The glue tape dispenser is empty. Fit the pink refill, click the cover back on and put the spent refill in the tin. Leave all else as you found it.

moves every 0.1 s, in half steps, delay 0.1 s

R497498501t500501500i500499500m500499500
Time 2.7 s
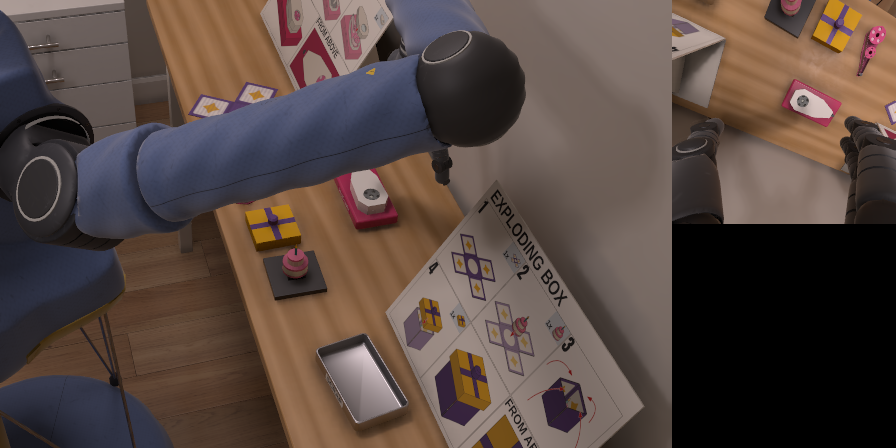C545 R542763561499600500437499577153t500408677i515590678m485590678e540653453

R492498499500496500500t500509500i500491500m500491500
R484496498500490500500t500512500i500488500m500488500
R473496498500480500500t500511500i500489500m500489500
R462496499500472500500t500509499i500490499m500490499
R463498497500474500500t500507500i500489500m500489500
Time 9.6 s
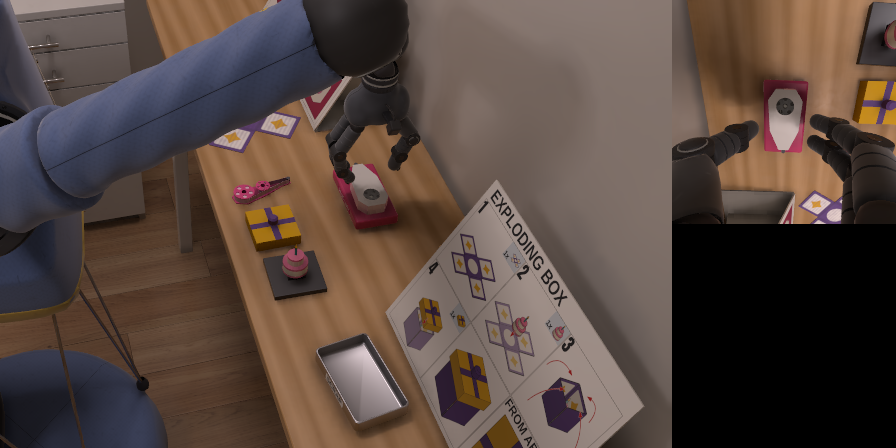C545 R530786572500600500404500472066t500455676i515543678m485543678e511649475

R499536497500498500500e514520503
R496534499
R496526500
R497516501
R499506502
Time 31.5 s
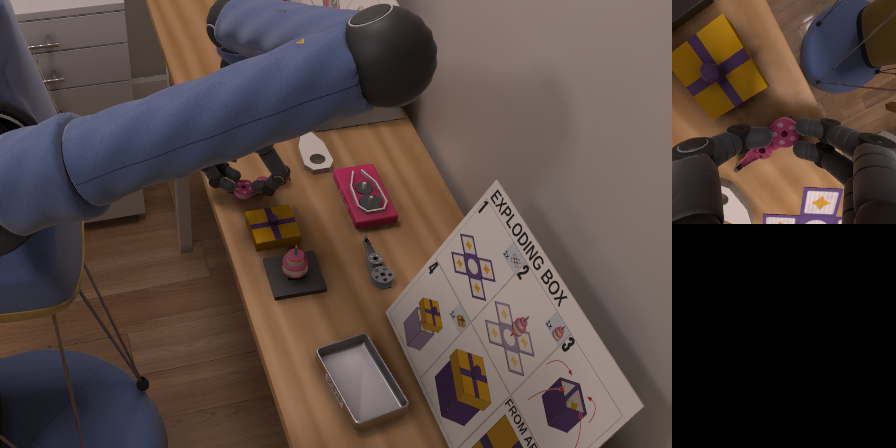C545 R474803573499600501404498527025t500475658i515522660m485522660e522668487

R506436500498494499500
R529436498498480499500e479458460
R557458496497460501500e487474450
R579478493499446502500e495494451
R586492492500442500500e496498460
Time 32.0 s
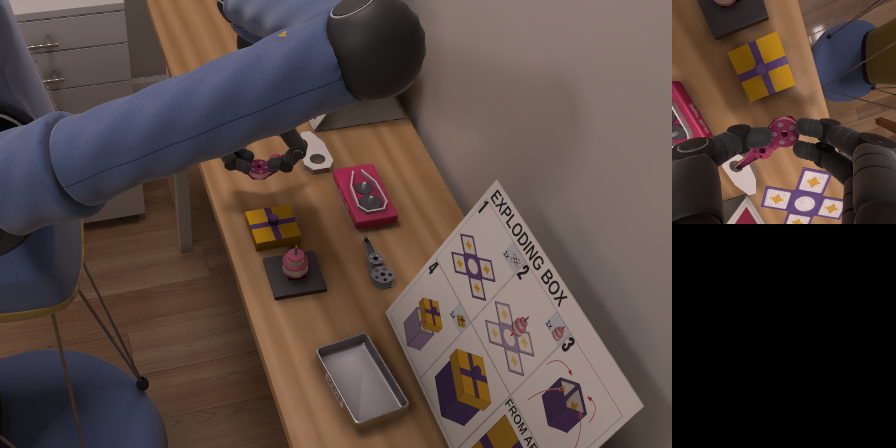C545 R483790572498600500400498505025t500475658i515522660m485522660e517659478

R586496492498440499500
R584498493499440497500
R584498493499442497500
R584498493499440497500e497496486
R584498493499440497500e495492492
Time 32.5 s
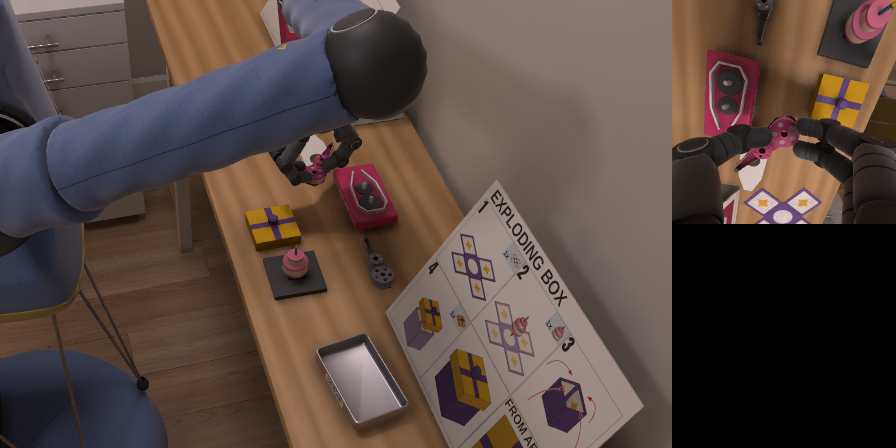C545 R508790569498600499413498450025t500475658i515522660m485522660e516659470

R584498493499442497500e496492494
R581500494501444498500e499498497
R572506495501450498500e501502503
R551516496499464497500
R522524498499482497500
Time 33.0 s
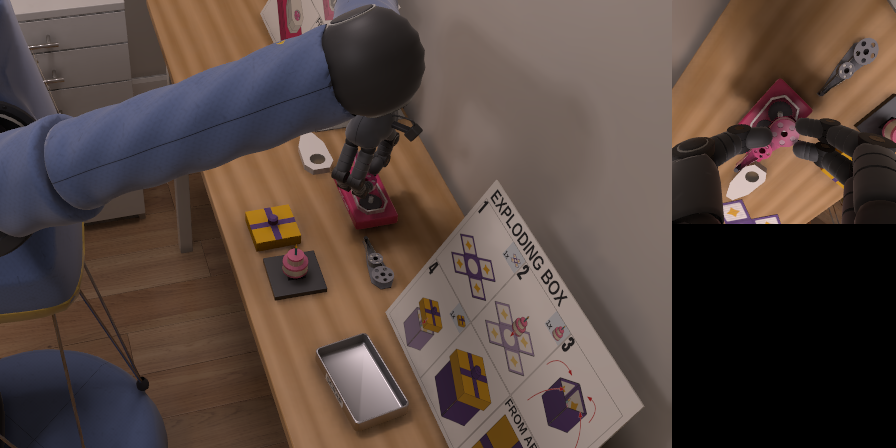C545 R530791567499600499449498414025t500475658i515522660m485522660e515657469

R504520501
R497508501
hold
hold
hold
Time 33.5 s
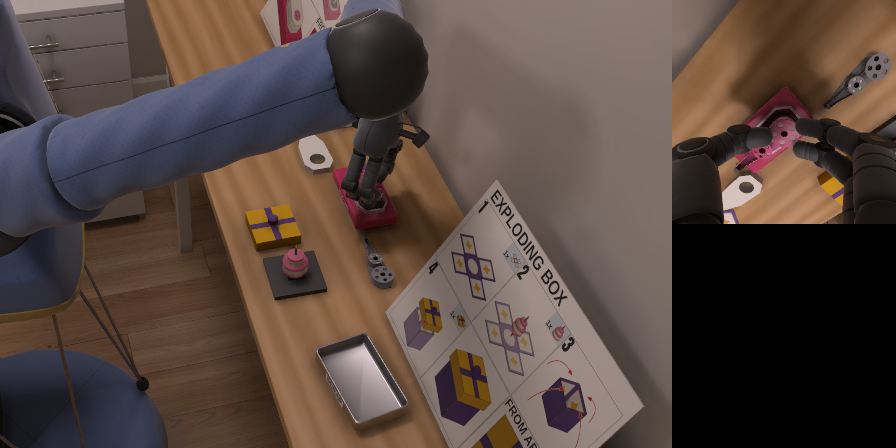C545 R532795567499600499453498412025t500475658i515522660m485522660e517659470

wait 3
R497500503503498499500
R497502503505496498500
R497502501505496498500
R497504501
R497506503
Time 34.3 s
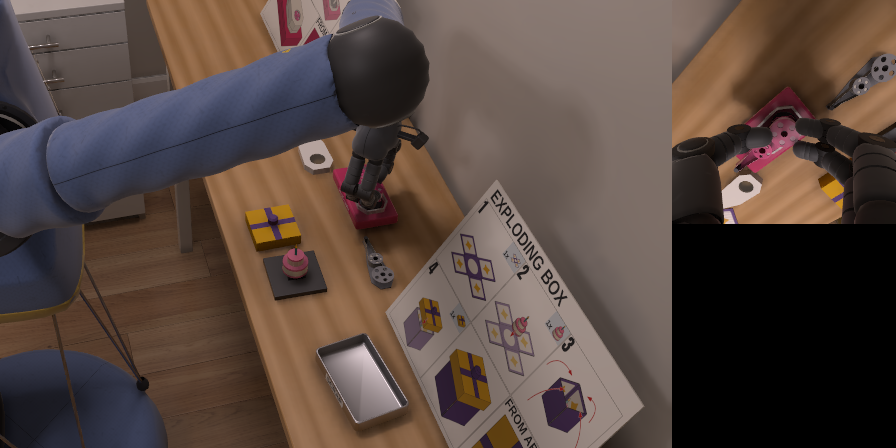C545 R532796567501600502455502411025t500475658i515522660m485522660e517660468

R499508504
R499506502
R498506499
R497506501
R497506501
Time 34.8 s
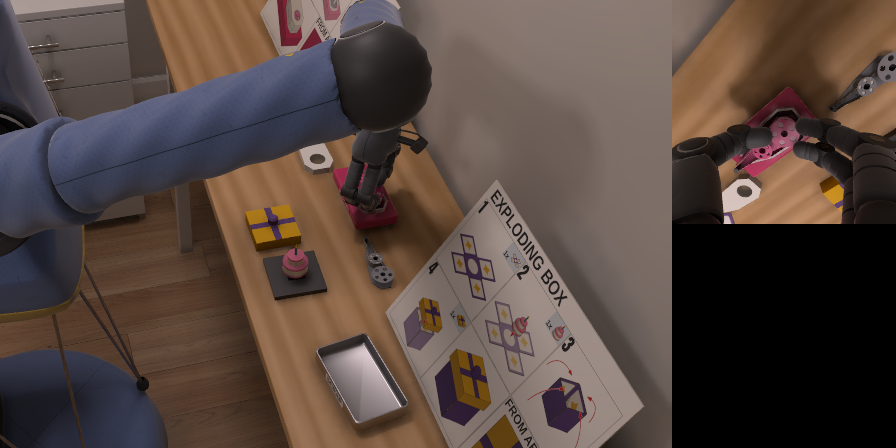C545 R532798567501600502455502411025t500475658i515522660m485522660e518661468

R497506501
R497506501
R497506501
hold
hold
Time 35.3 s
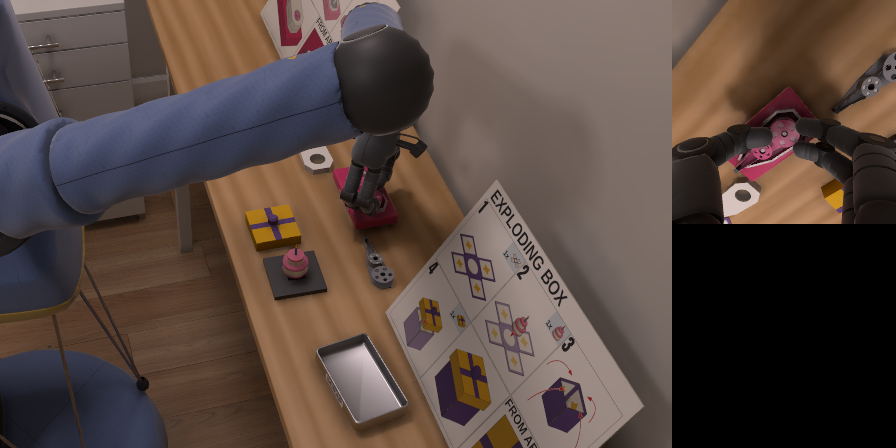C545 R532800567501600502455502411025t500475658i515522660m485522660e519663469

R497498501
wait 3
Rt500503498i500497499m500498499
Rt500501500i500499500m500499500
Rt500499500i500501500m500501500
Rt500497500i500503500m500503500
Rt500495500i500505500m500505500
Rt500494500i500507500m500507500
Rt500496500i500505500
hold
hold
